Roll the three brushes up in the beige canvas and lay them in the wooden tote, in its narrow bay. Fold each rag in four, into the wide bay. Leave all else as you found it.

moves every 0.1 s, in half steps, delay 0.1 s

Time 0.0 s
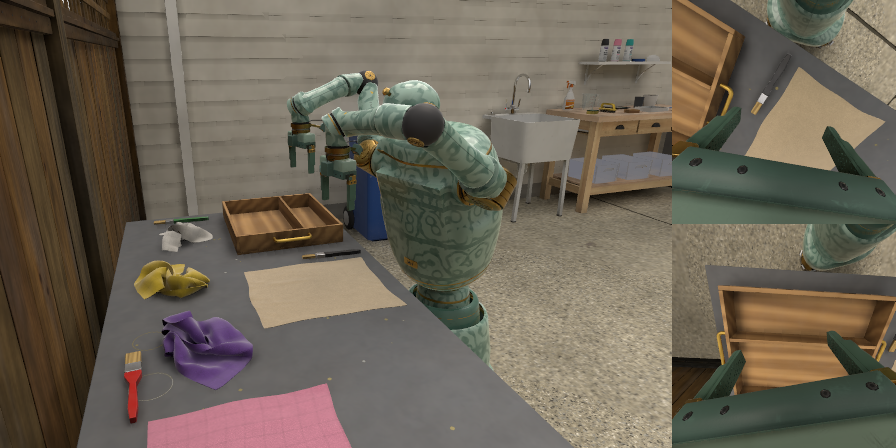C519 R470593659501600500558500418110e526522701 L500596568500600500559500419110e547534514

hold
R496500500
R485502501499502502493e484510509
R468506501499504504500e466524521
R448510502498506506493e447540531 L502498501
R430514504497508507500e431556536
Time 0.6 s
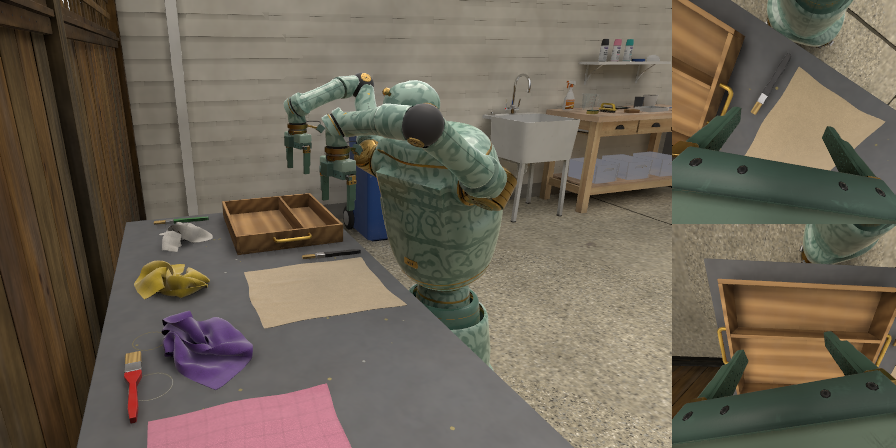C519 R465594659499600500556500417096e522524703 L500596568500600500559500419110e547534514

R417518505496510509493e427556528
R411518505496510511500
R409518504496510511493
R409518504496510511500
R409518504496510511493
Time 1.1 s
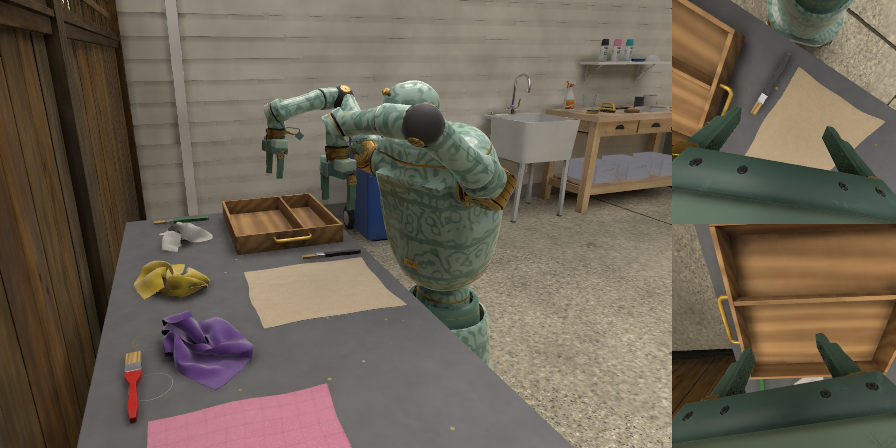C519 R442599660491600496549501413082e504536707 L500596568500600500559500419110e547534514

R409516504496510511500
R406516505495510513493
R406518505495510513500
R406518505495510513493
R405516503496510511500
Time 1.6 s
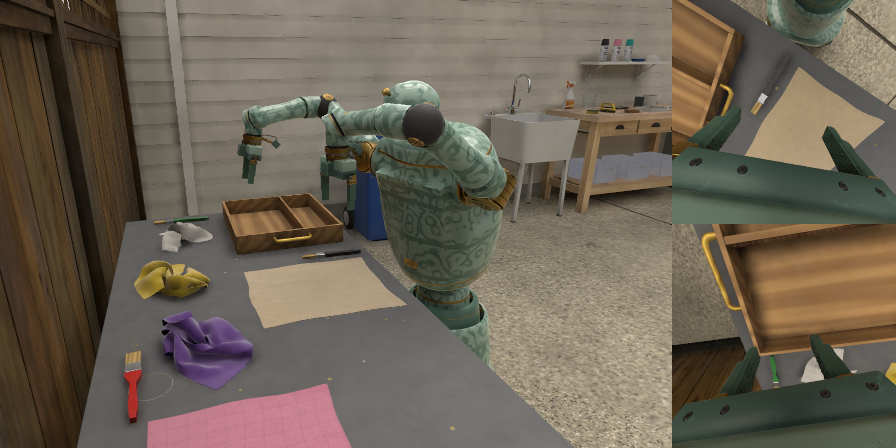C519 R418604660483598493541501409061e489543704 L500596568500600500559500419110e547534514

R407516503498510512493
R409516504497510514500
R408516506495510513494
R407516503495508513500
R410520500497508514497
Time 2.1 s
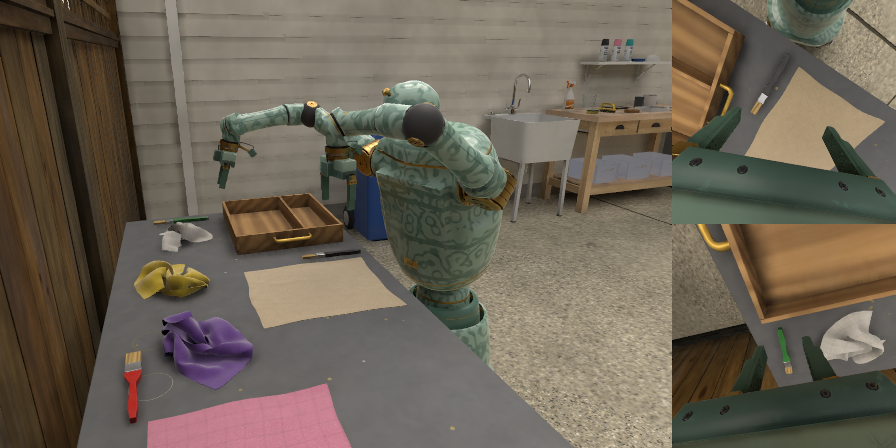C519 R391609661473596491531500405048e473550693 L500596568500600500559500419110e547534514

R416528496498508512500
R422536492497506507500
R431544489498502506500
R445546486
R460538487500500504500
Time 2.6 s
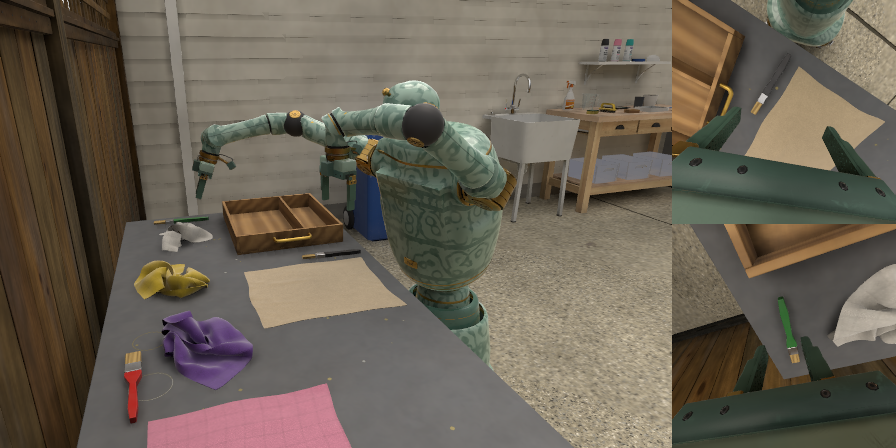C519 R374618659469594491527500404045e463555680 L500596568500600500559500419110e547534514

R473526488
R486512492
R495504496
hold
hold
hold
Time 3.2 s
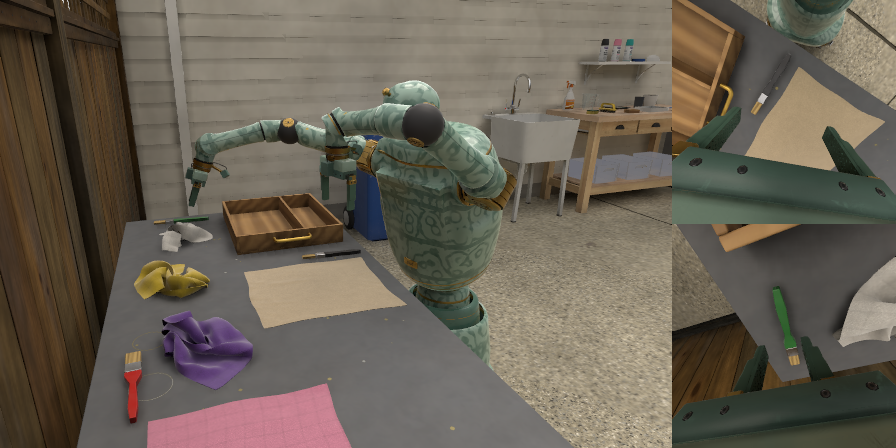C519 R369623657467594491527500404045e458561673 L500596568500600500559500419110e547534514

hold
hold
R502496501
hold
R502498501
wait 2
R500502500
R498508499
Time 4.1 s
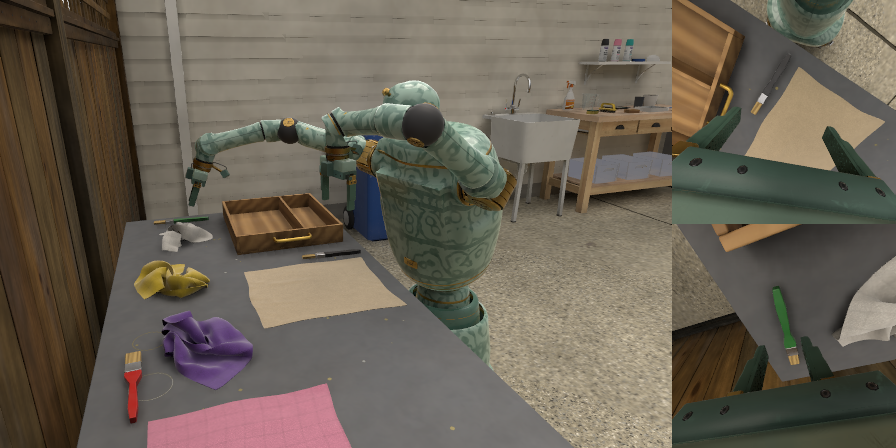C519 R369623657467594491527500404045e458560673 L500596568500600500559500419110e547534514

R497518497
R495526496500500500497
R493534495
R489538494
R491536496
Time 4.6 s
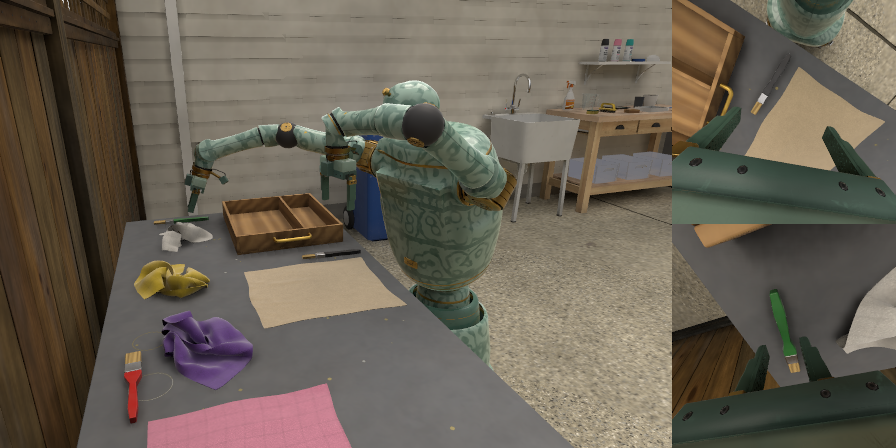C519 R367631656467594491527500404042e456566669 L500596568500600500559500419110e547534514

R493530497
R494522498
R497512497
R500504500
hold
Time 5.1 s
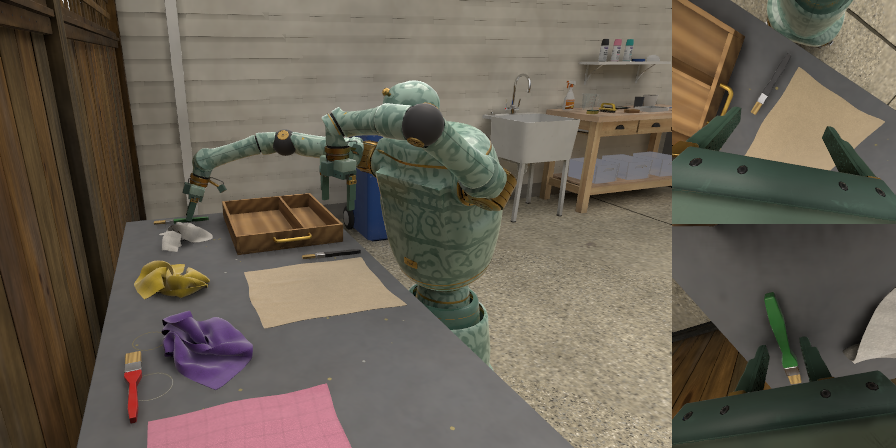C519 R366637655467594491527500404042e454570667 L500596568500600500559500419110e547534514

hold
hold
R500500500
R500504500
R500506500
R502506501
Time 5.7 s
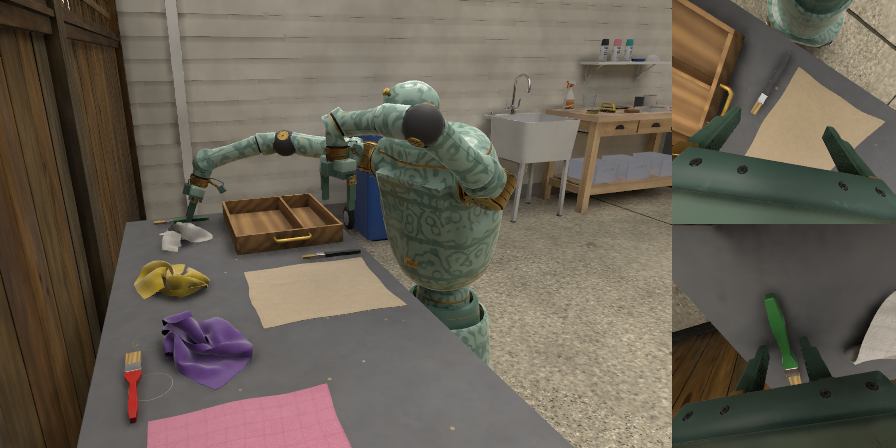C519 R366638655467594491527500404042e454571667 L500596568500600500559500419110e547534514

R502504501
R502504501
R502506501
R502506501
R502508501
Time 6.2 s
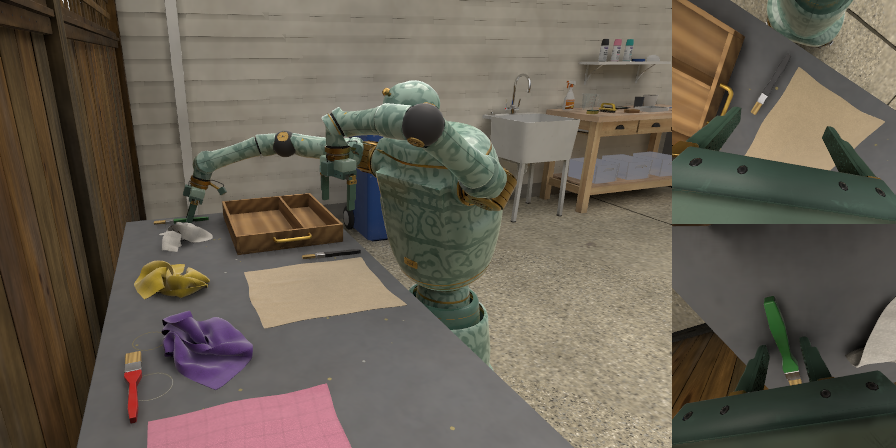C519 R366639655467594491527500404042e454571667 L500596568500600500559500419110e547534514

R500498500
hold
hold
R502498501
hold
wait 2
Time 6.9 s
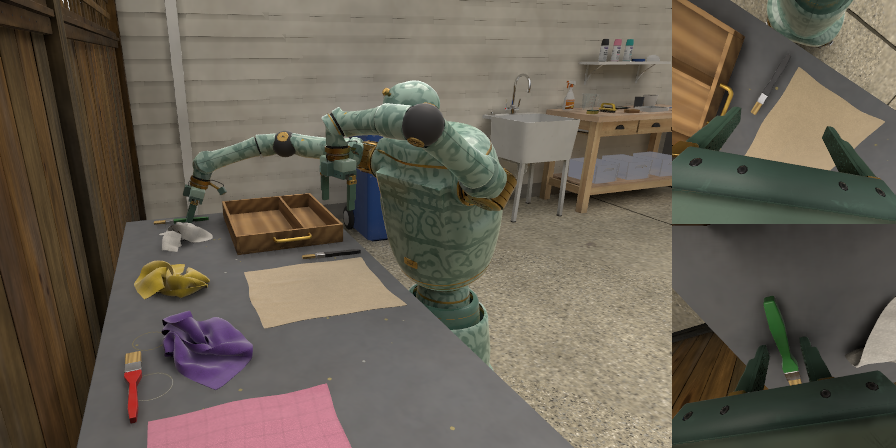C519 R366639655467594491527500404042e454571667 L500596568500600500559500419110e547534514

R502496501
hold
R502496501
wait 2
R500498500500500500493
hold
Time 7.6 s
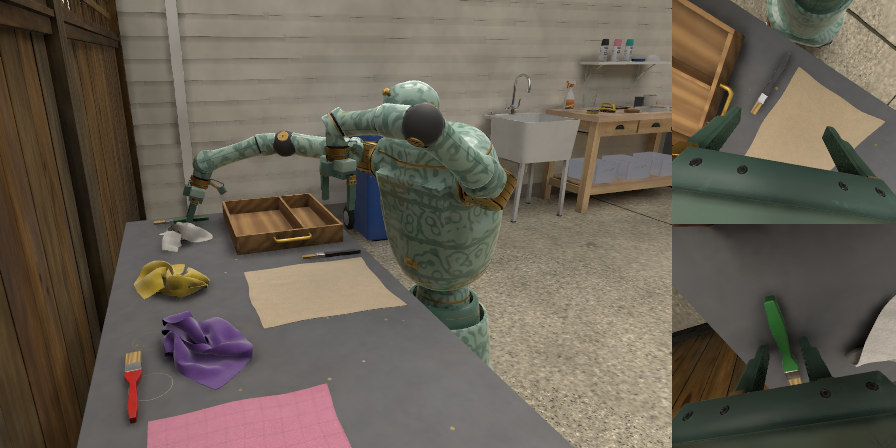C519 R366638656467594491527500404036e454571667 L500596568500600500559500419110e547534514

R502500501500500500493
hold
R502498501500500500493
hold
R500498500500500500493
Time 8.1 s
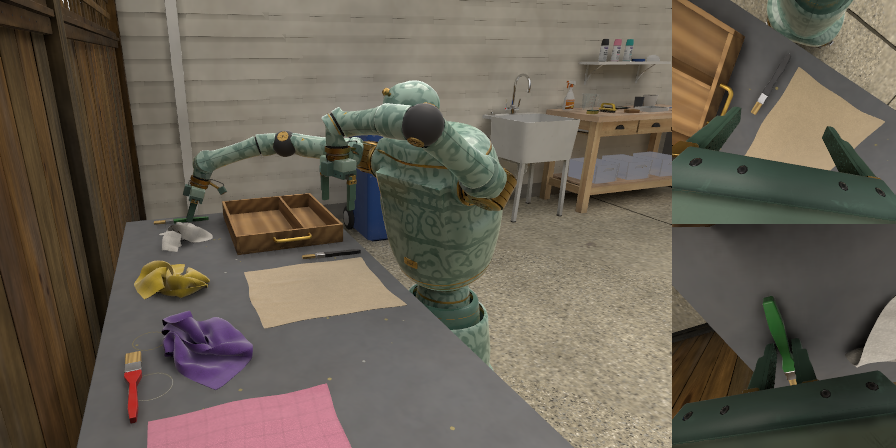C519 R366638656467594491527500404022e454571667 L500596568500600500559500419110e547534514

hold
hold
hold
R504488501500500500493
R506476502500500500504
R510456502
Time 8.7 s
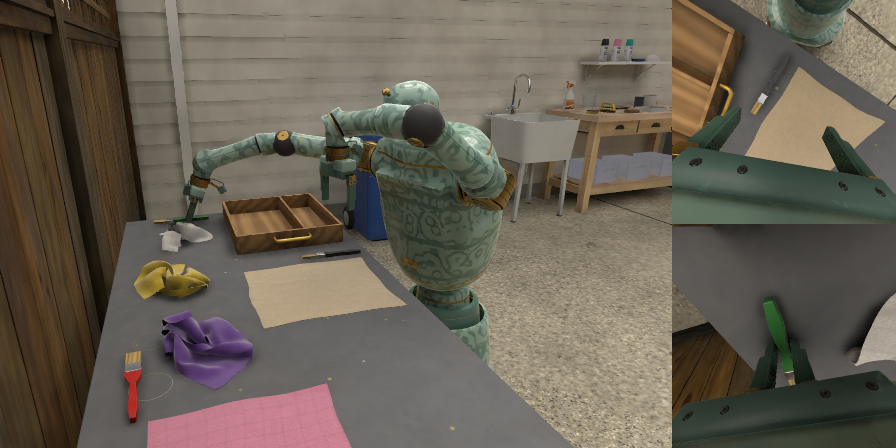C519 R366637656467594491527500404019e454570667 L500596568500600500559500419110e547534514

R513440501
R520426499500496500500
R529422498500494500500
R543430488498490499500
R555440478498484499500
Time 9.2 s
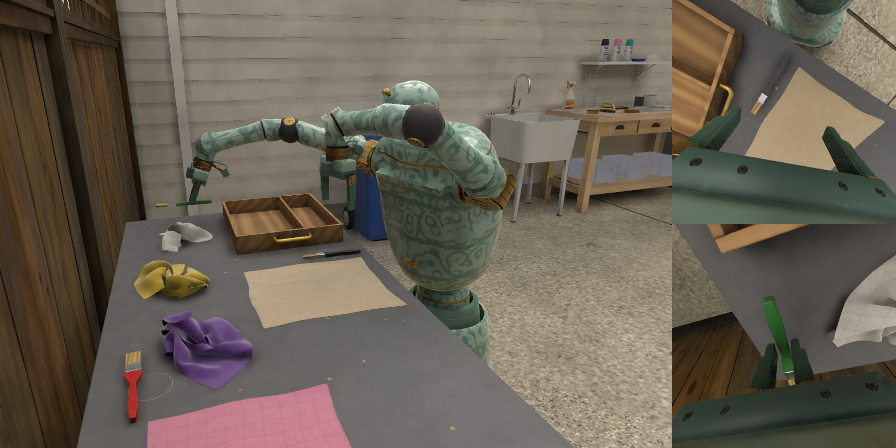C519 R371620655467594490530500405019e458560674 L500596568500600500559500419110e547534514

R568450468500476500500
R574456464501474498500
R579458461499472497500e539492555
R581460460499472497500
R581462460499470497500
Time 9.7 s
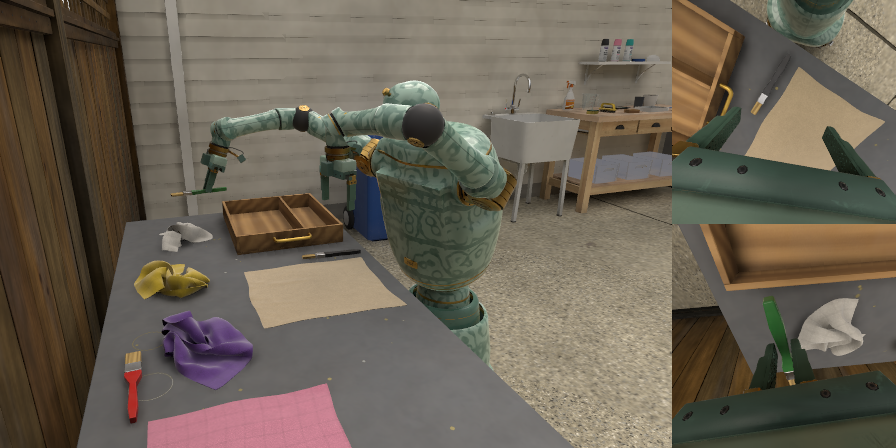C519 R391607646470594482552500414019e471552691 L500596568500600500559500419110e547534514

R579462461501472498500
R572464463501474498500
R561470469501478498500
R545478478499484497500
R529486485498490499500
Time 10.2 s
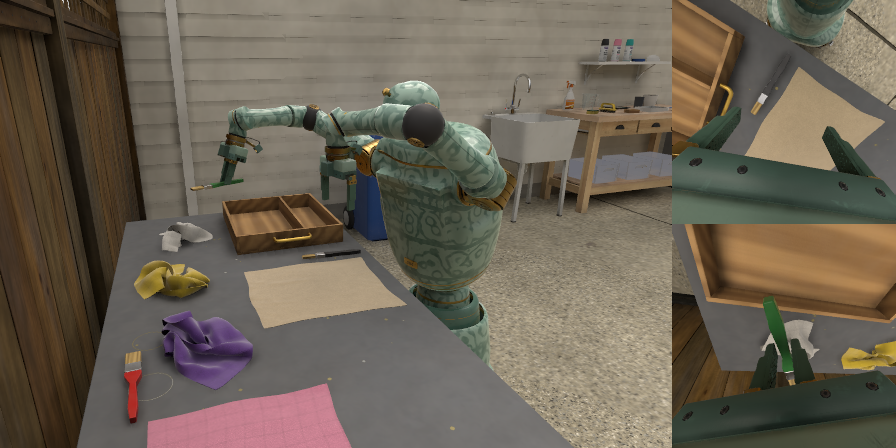C519 R407599638474594477568500427019e476552698 L500596568500600500559500419110e547534514

R515492493498494499500
hold
hold
hold
B500501498
B499504493
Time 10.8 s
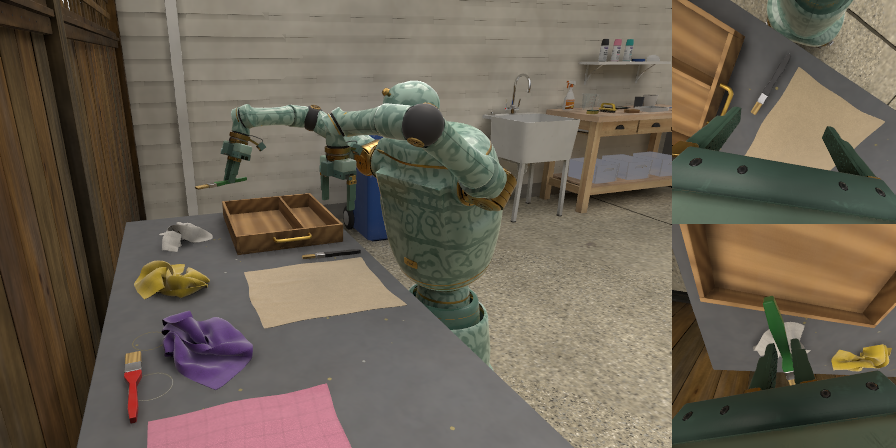C519 R409598638475594475570500429019e477553699 L500596568500600500559500419110e547534514

B497507485
B495511476
B494516467
B493520460
B493524453
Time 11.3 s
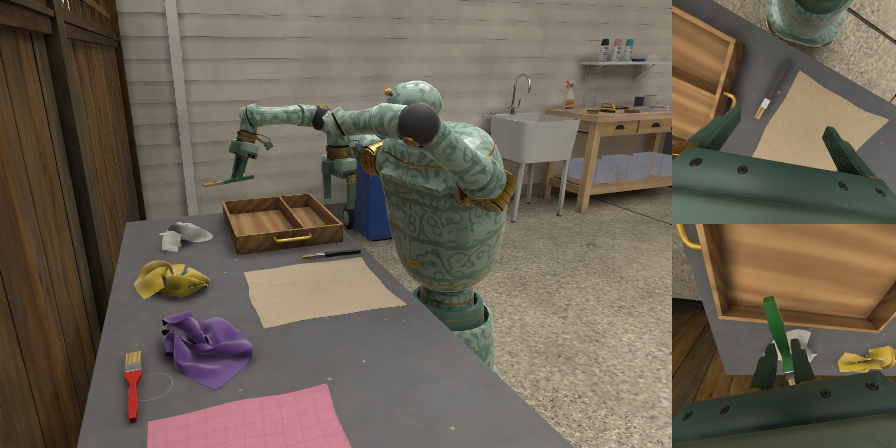C519 R415598647474594477565499424019e487553704 L501596571500600500553500415110e545534514

B491528445
B490530439
B489533433
B489536428
B489539423
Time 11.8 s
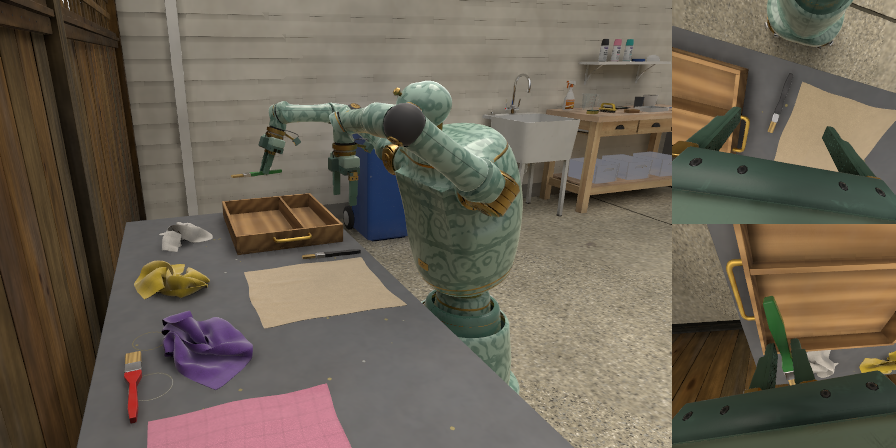C519 R437598673470594483548500412019e519553713 L505596581500600500535500406110e536534516

B488540420
B487541418
B487543415
B488543415
B487543414
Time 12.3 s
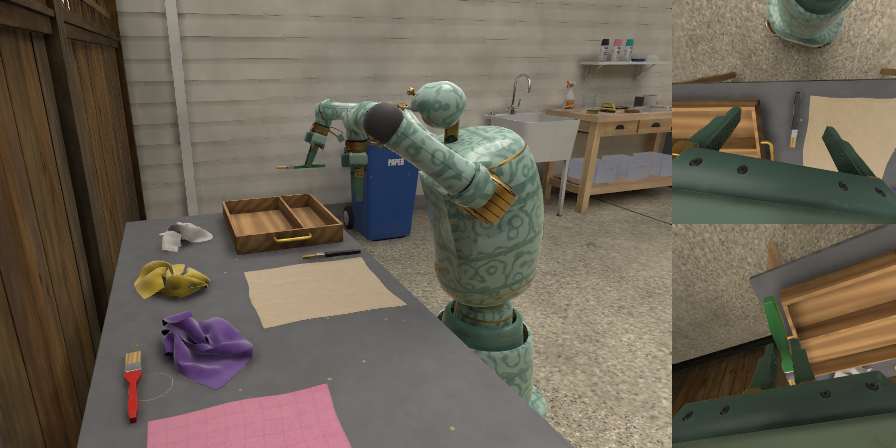C519 R476598700466594492521499402019e566553715 L515596593500600500506500400110e526534521

B487542415
B487543415
B488542417
R499498497501500498500 B488540421
B489537426
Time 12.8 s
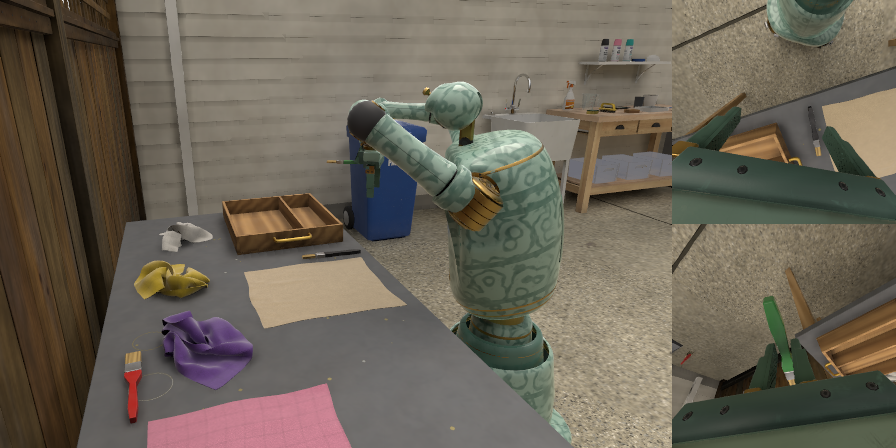C519 R529598716465594504487500401019e623552699 L529596602500600500473500404110e515534532

B489534431
B490532435
B491529442
R501500498 B492526449
B492522455
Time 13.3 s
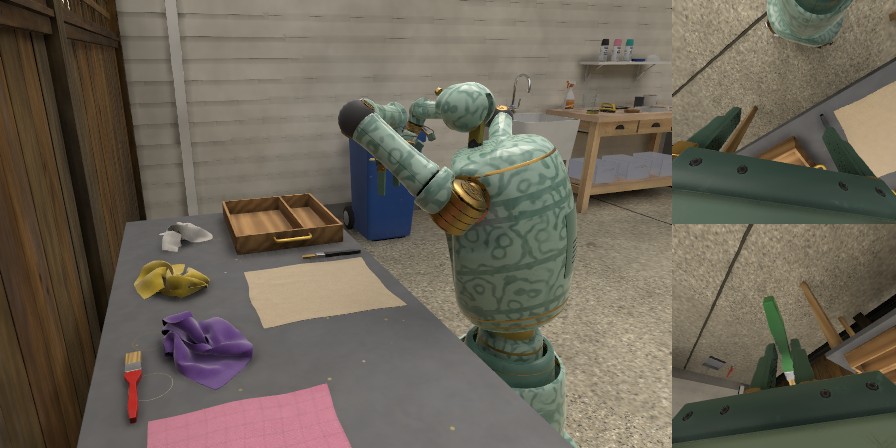C519 R564598717467594512466500406019e648552682 L540596605500600500452500412110e512534539

B494518464
B495514471
B496510480
B498506488
hold
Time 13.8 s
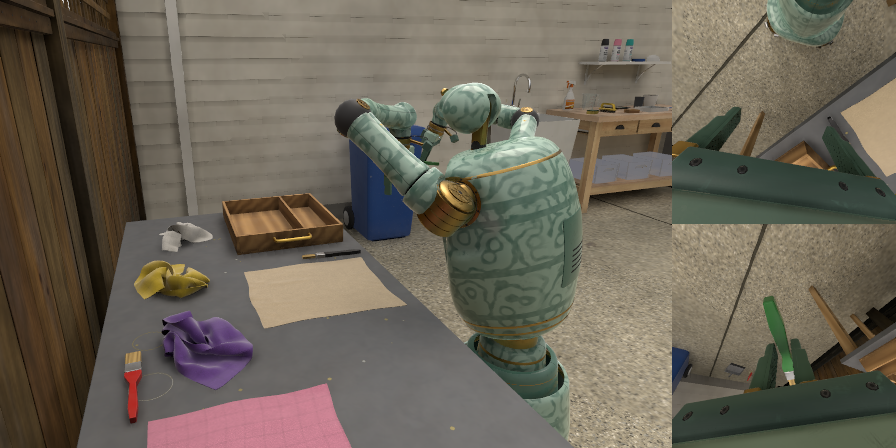C519 R585598714469594516454500411019e664552668 L547596606500600500442500419110e510534544

hold
hold
hold
hold
B499507500
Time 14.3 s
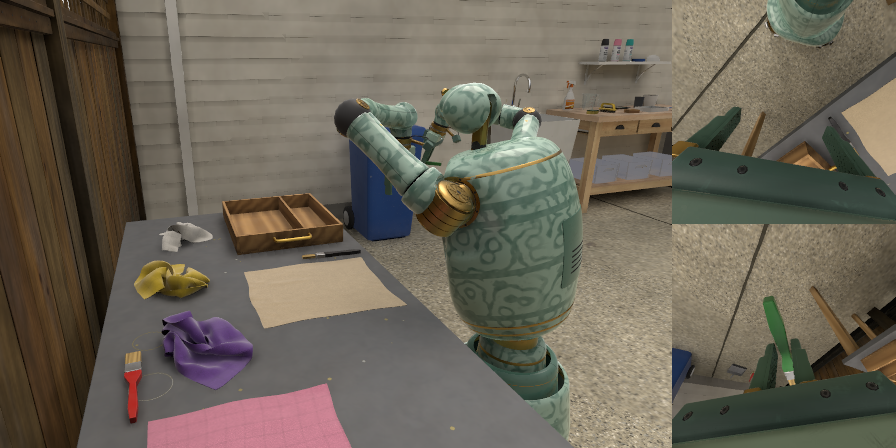C519 R585598713470594516453500411019e664552668 L547596606500600500441500419110e510534544

B496520500
B493534499
B491543499
B491543500
B493535500
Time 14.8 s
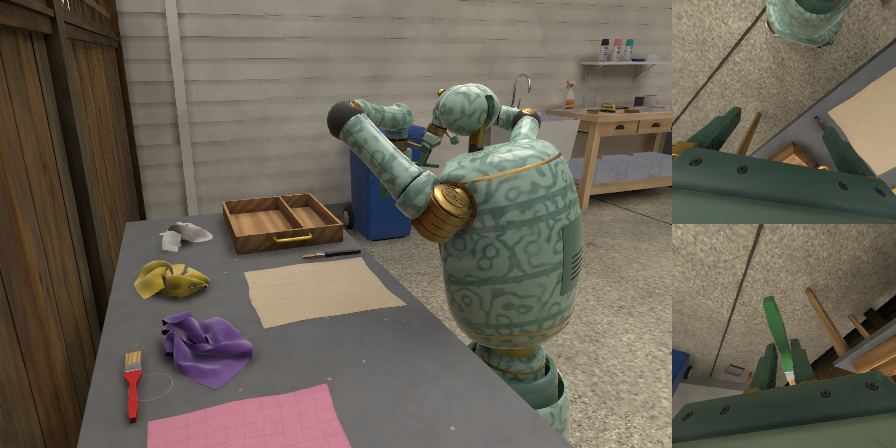C519 R579598700470594516453500412019e657552652 L540596592500600500441500419110e503534529

B496520500
hold
hold
hold
hold
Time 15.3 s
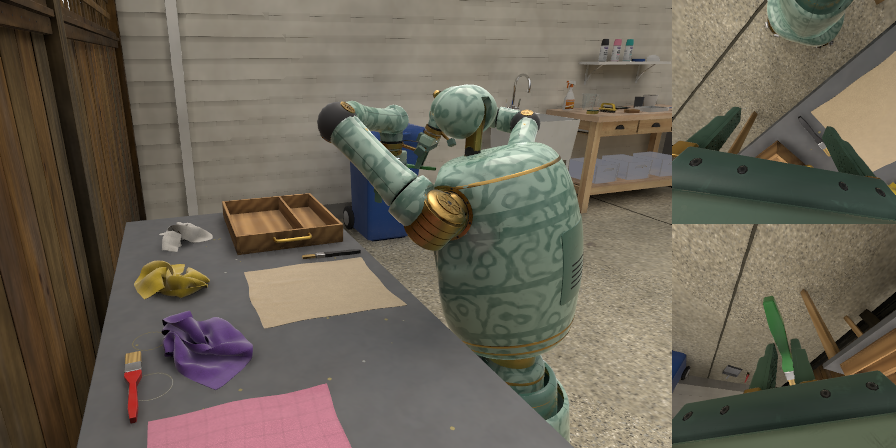C519 R577599694469594516453499412019e655552648 L538596586500600500441500419110e500534524

hold
hold
hold
hold
L499498497
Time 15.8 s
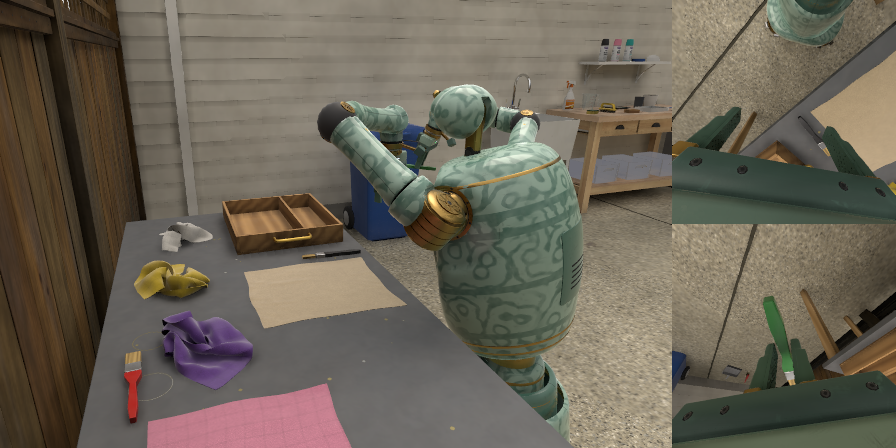C519 R576598693470594516453500412019e655552648 L537596586500600500441500419110e500534524

L495498492
L488498481500502500497
L477498464499504502500
L466498449499506502496
L455498434499506502500
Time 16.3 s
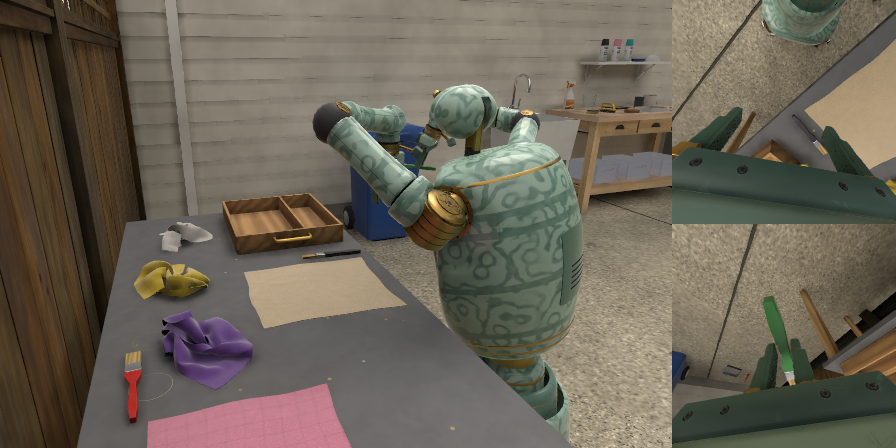C519 R576598693469594516453500412019e655552648 L533596579500600500439500421103e496534517

L449498425499506502497
L448496423497508503500
L448496423497508503496
L446496422497508503500
L447496420497508503497
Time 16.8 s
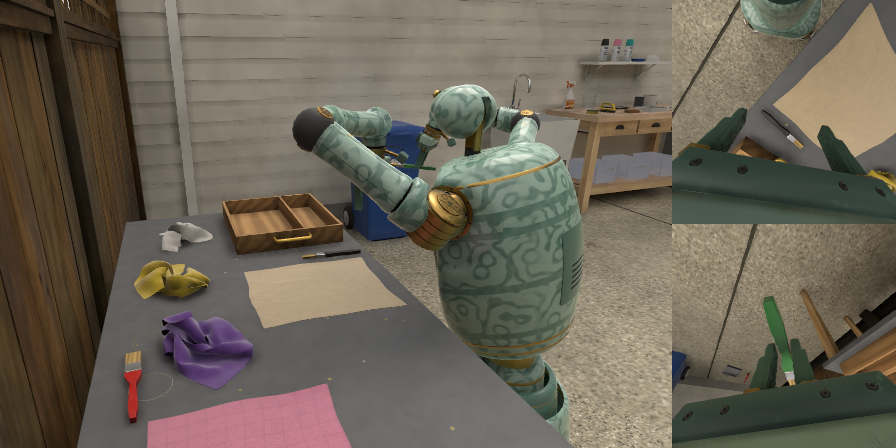C519 R576598693469594516453500412019e655552648 L520596559498600499434498425096e487536496

L447496420497508503500
L447498420497508503497
L446498422497508503500
L446496422499508504496e492534414
L446496422499508504500
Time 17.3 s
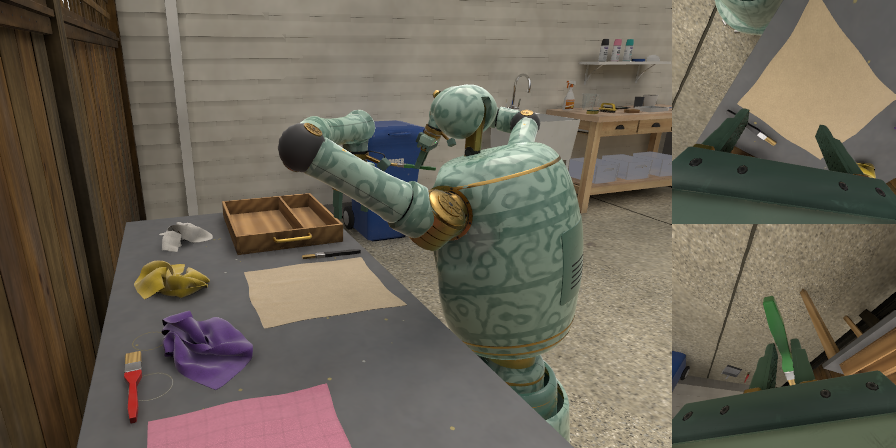C519 R576598693469594516453500412019e655552648 L507595541496600499429496430086e484540477

L446498422497508503497
L447496420497508503500
L448496423496506505497
L445498424497506503500
L444502423497508503496
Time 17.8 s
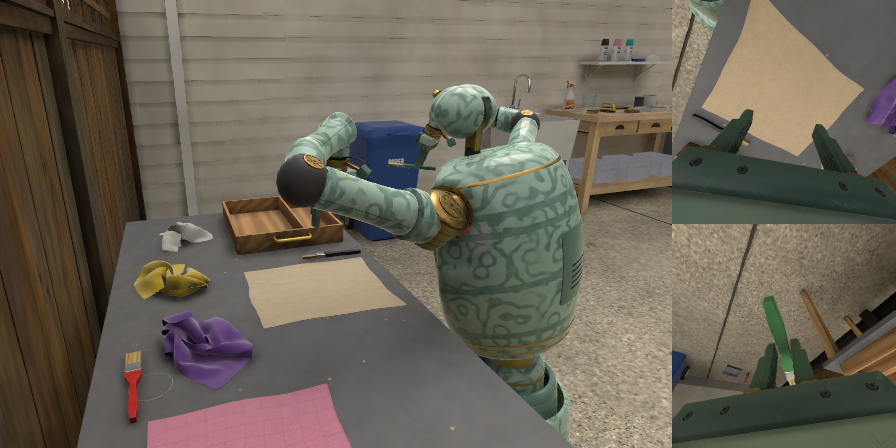C519 R576598693469594516453500412019e655552648 L494595520493600498425493435080e485550453

L441506424497508503500
L442510427497508503497
L439514430497506503500
L439514430497506503497
L439516430497506503500
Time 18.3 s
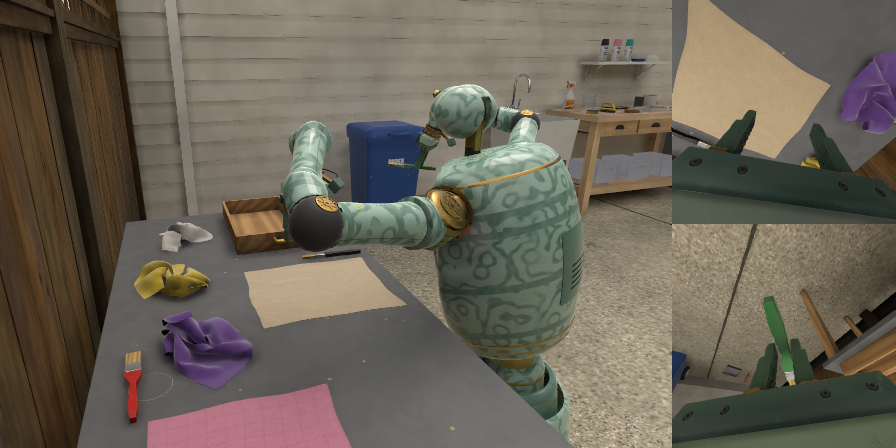C519 R576598693469594516453500412019e655552648 L478598499491600498420491441070e493567433

L437516429497508503497
L437516429497508503500
L436516431497506503496
L438516432497506501500
L437516429497506501497
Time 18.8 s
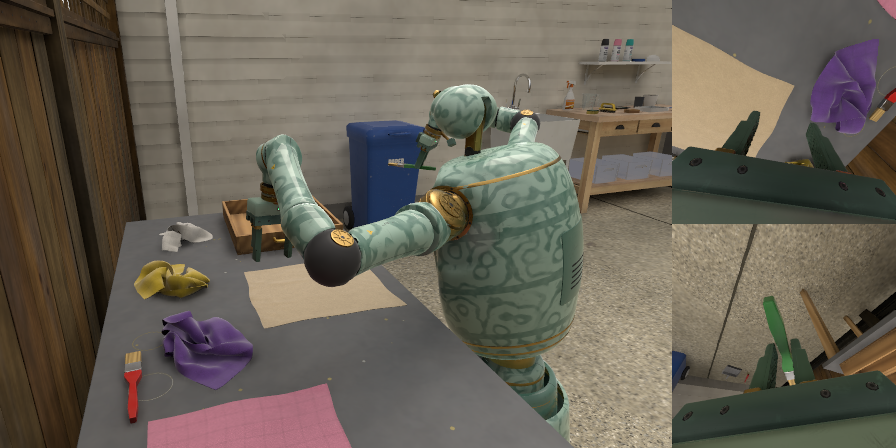C519 R576598693470594516453500412019e655552648 L462602481490599497416490446063e500577425

L437516429497508503500
L437516429497508503497
L437516429497506503500
L437516429497506503496
L438516427497506503500
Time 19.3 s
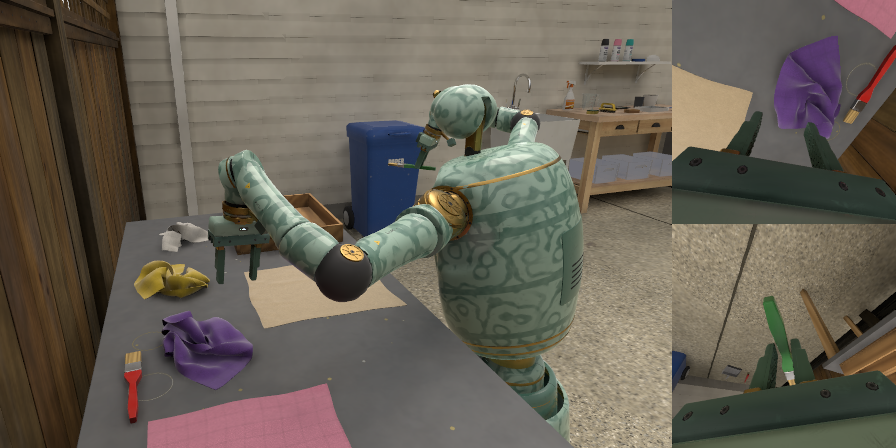C519 R576598693470594516453500412019e655552648 L448607465489599496413488451053e503580423

L437516429497508503497
L437516429497508503500
L437514429499508504497
L437514429499506504500
L437516429497506503497
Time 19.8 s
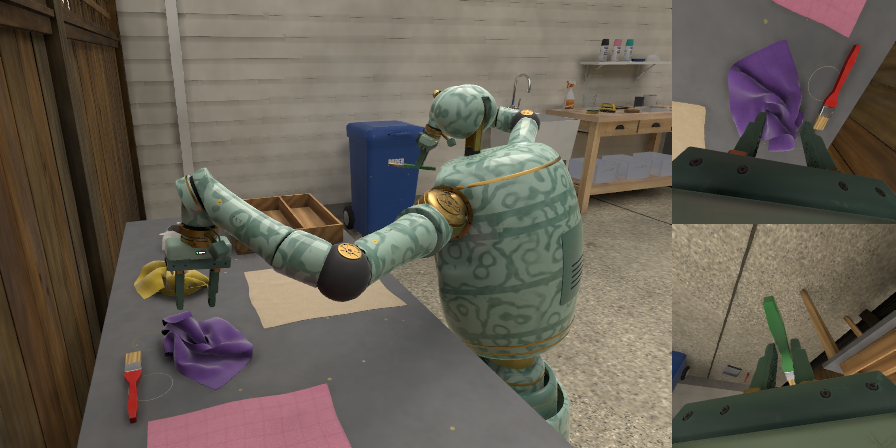C519 R576598693470594516453500412019e655552648 L432611446488599496410487457047e502580423

L439518430497506503500
L440522432497506503500
L444530438499506504500
L450540447499506504500
L458548458
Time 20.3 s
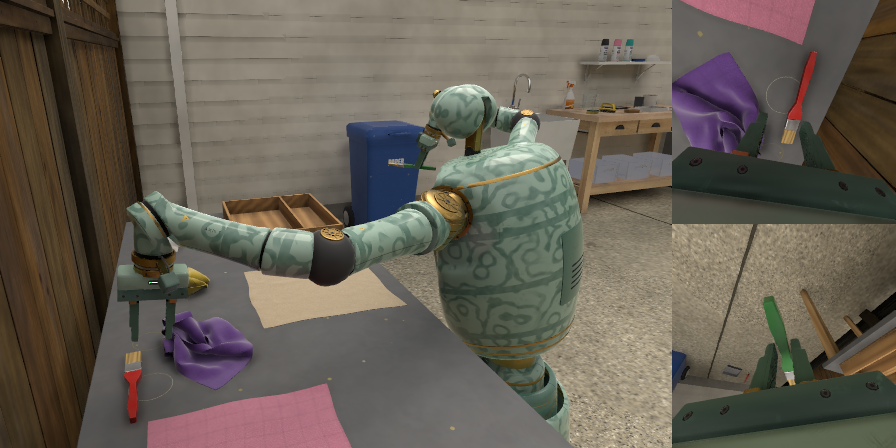C519 R576598693470594516453500412019e655552648 L416619428487599496408486463044e495575430

L468550471497500503497
L480540480497500503497
L488526487e490494509
L494512493
hold
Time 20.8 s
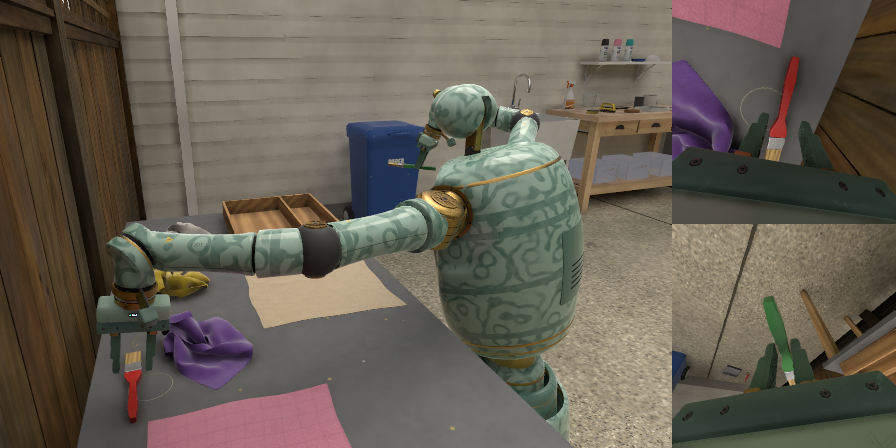C519 R576598693470594516453500412019e655552648 L411628423486599494408485464041e491575434

hold
hold
L500502500
L500508500502500501500
L498518499
L496526499500500500497
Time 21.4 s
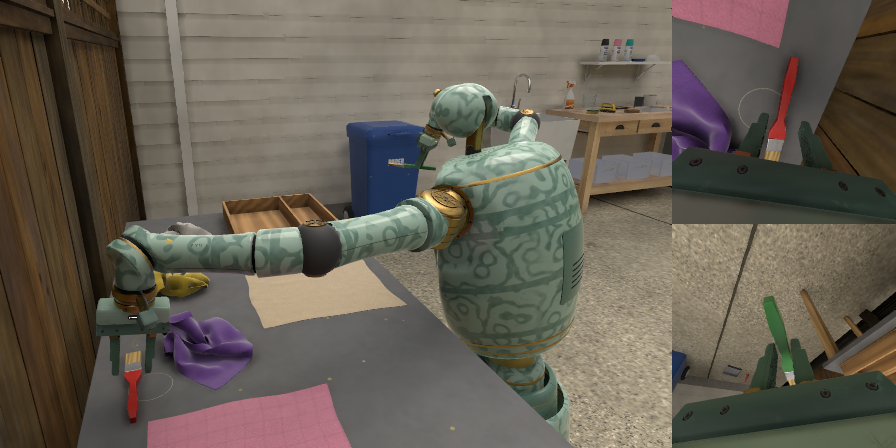C519 R576598693470594516453500412019e655552648 L411629423485599495408484463041e491575434

L496528499
L499528497
L499520497502500501500
L499512497
hold
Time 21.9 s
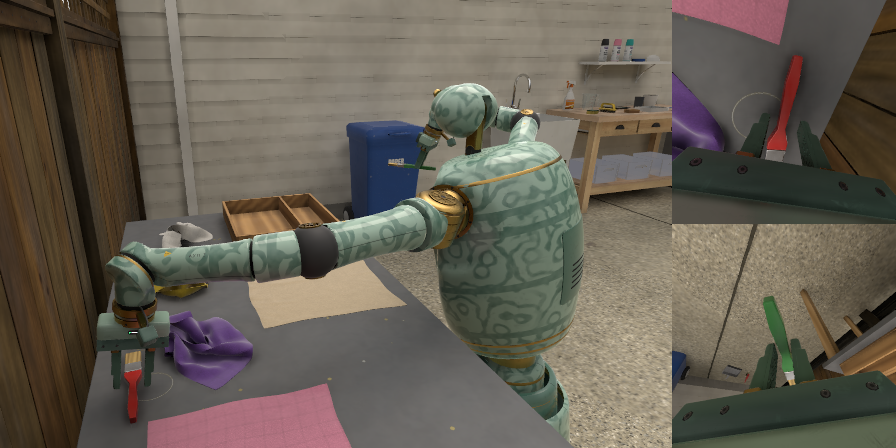C519 R576598693470594516453500412019e655552648 L410636423485599495408484463038e490576436

hold
L502500501
hold
hold
hold
